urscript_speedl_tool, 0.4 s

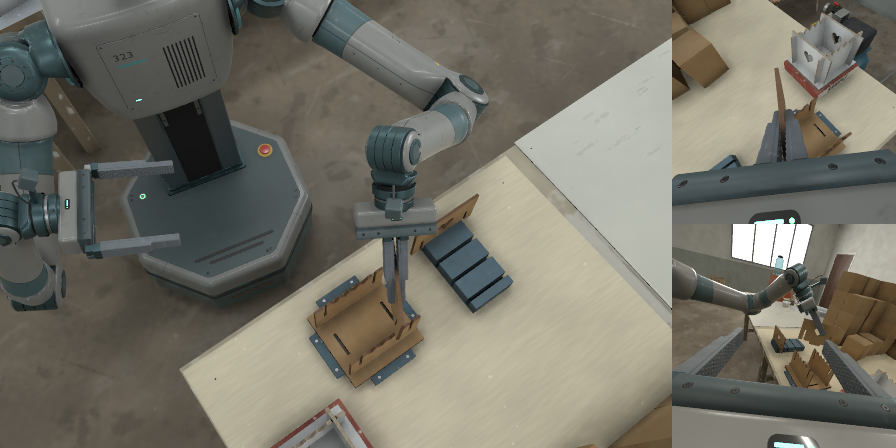R -274 956 451, 97 15 18, 19 -8 -98, 128. L 100 1066 330, 5 74 -67, -100 0 -8, 6. Base. Camera 1298, 0 92 40, 100 0 0

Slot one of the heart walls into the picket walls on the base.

speedl(in_tool([0.000, 0.000, -0.001, 0.00, 0.00, 0.00]), a=5) # right
rq_move(0) # right
speedl(in_tool([0.023, 0.117, 0.043, 0.46, -0.01, -0.51]), a=5) # left
rq_move(255) # left
set_base([0.000, 0.000, 0.000])
